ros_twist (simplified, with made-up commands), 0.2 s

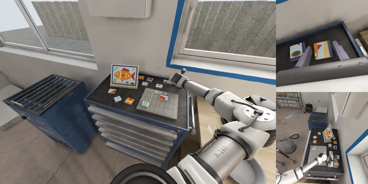R 935 -210 982, 73 -24 -64, -32 -95 -1, 61. Base. Camera 253 11 1468, 74 9 -66, 13 -99 0

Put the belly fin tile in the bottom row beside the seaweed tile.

twist: {linear: {x: -0.001, y: -0.001, z: -0.009}, angular: {x: 0.00, y: 0.00, z: 0.00}}
gripper: {position: 0.021}
cmd_vel: {linear: {x: 0.000, y: 0.000}, angular: {z: 0.00}}
